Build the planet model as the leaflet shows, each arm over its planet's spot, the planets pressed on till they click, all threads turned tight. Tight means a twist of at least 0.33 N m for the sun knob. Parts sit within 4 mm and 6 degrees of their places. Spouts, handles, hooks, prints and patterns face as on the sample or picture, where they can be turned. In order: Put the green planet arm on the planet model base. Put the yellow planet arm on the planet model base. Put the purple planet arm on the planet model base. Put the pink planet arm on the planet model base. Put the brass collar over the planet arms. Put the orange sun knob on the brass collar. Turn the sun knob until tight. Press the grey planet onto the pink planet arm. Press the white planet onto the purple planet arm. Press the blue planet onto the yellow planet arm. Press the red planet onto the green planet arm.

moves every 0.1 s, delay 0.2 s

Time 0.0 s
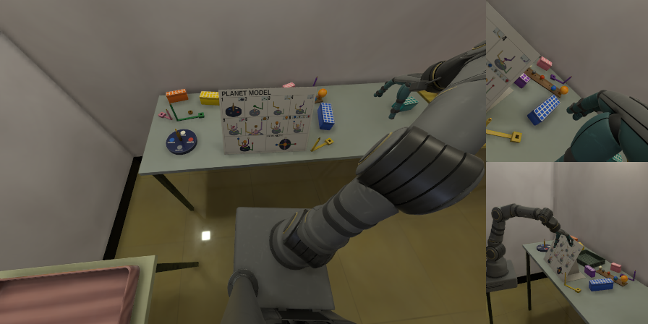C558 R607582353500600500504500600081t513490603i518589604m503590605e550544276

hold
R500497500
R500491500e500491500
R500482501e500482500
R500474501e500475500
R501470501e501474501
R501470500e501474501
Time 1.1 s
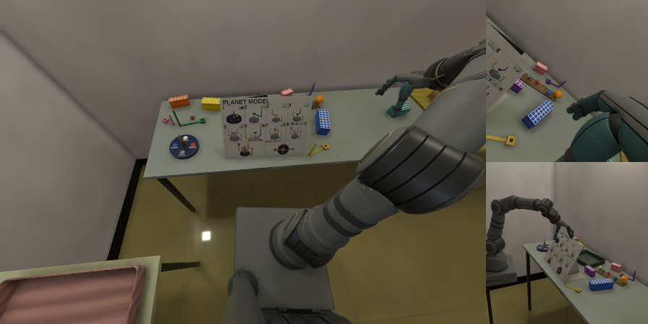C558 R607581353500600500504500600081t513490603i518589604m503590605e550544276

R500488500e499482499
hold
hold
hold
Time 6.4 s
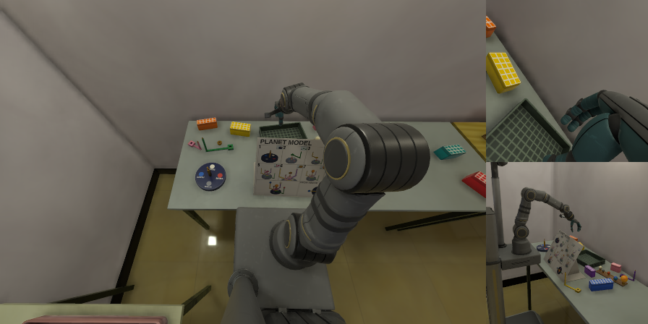C558 R535624380513599501493500600042t513512604i518566605m503567605e539545282

R445538513501498498500
R446539512501498499500
R446539512501498499500
R447540512501498498500
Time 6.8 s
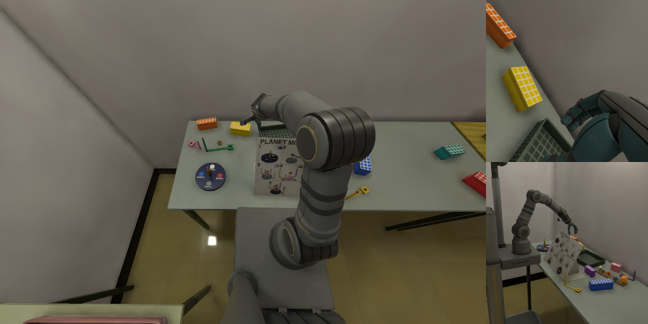C558 R515637385516599501491501600042t513512604i518566605m503567605e532550294

R448542511501498498500
R450543510501498498500
R453545509501498498500
R458546508501498499500
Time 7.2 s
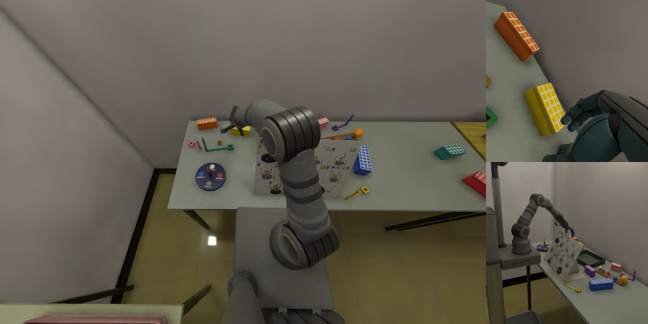C558 R496652389518598502488501599042t513512604i518566605m503567605e519560304

R469539506501498499500
R481529503
R493515502
R498506500
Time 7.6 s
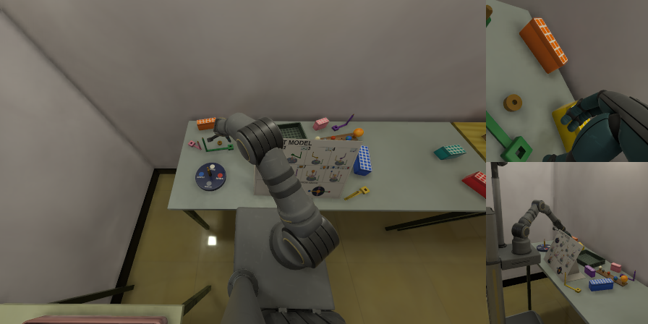C558 R480668392520598503486500599042t513512604i518566605m503567605e507574310

hold
R501500500
hold
R502500500
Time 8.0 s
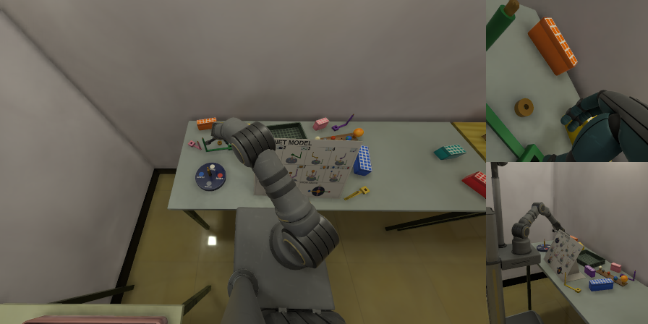C558 R478672393521598503485500599042t513512604i518566605m503567605e505577311

R504501497
R506503494
R508505491
R509508491
R507512492
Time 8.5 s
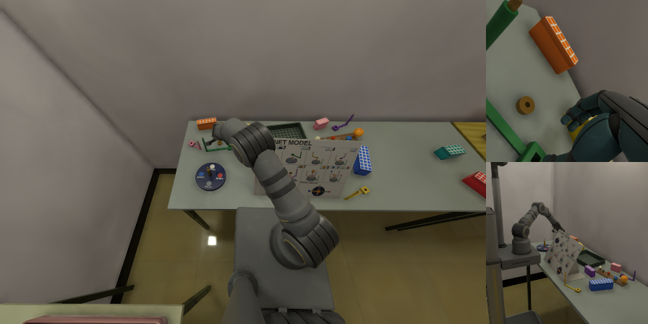C558 R479672392520598503485500599042t513512604i518566605m503567605e505577311

R506515495499500500500
R503518497
R502518499
R501515499
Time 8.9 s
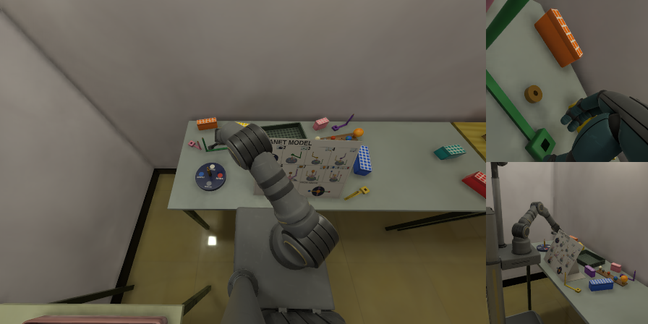C558 R481676389521598503485500599042t513512604i518566605m503567605e502577309

R501511500
R501506500
hold
hold
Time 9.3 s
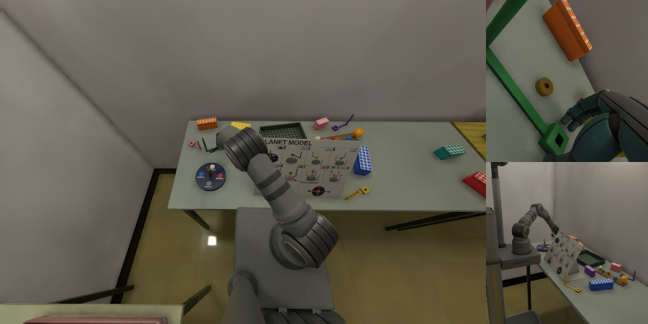C558 R481682389521598502485501599042t513512604i518566605m503567605e501581310

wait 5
R502499500
hold
hold
R501499501
